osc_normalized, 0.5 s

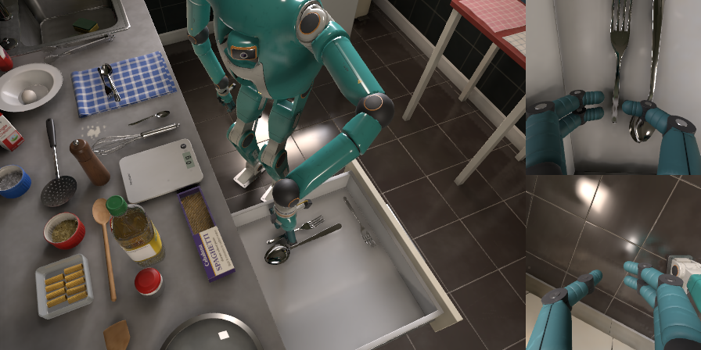R -102 -345 328, -19 -12 -97, 1 99 -13, 30, tips 0 -24 146, 12 22 147, -12 22 147. L 481 454 797, -1 1 -100, 47 88 1, 22, tips 0 20 129, 12 -19 130, -12 -19 130. Base. Camera 879 693 1832, -42 -34 -84, -62 78 0

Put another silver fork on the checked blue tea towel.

[0.000, 0.000, 0.000, 0.000, 0.000, 0.000, 0.52, 0.000, 0.000, 0.000, 0.000, 0.000, 0.000, 0.000, 0.000, 0.000, 0.000, 0.000, -0.084, 0.000, 0.000, 0.000, 0.68, 0.000, 0.004, 0.007, 0.000, 0.008, 0.005, 0.000, 0.006, 0.002, 0.000, 0.000, 0.000]
